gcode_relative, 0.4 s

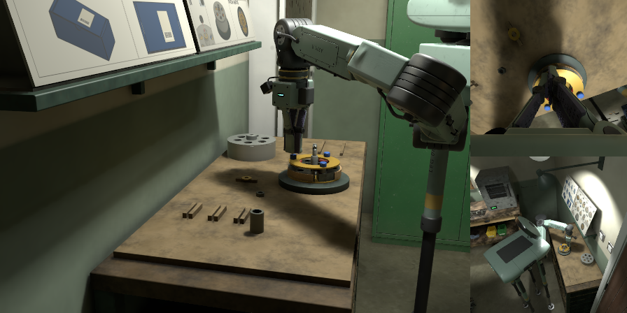R 542 -100 957, 0 0 -100, -87 -50 0, 0. Camera 997 931 1244, -29 -92 -27, -95 30 -1

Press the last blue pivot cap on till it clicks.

G91 G1 X0.1 Y0.0 Z-9.4
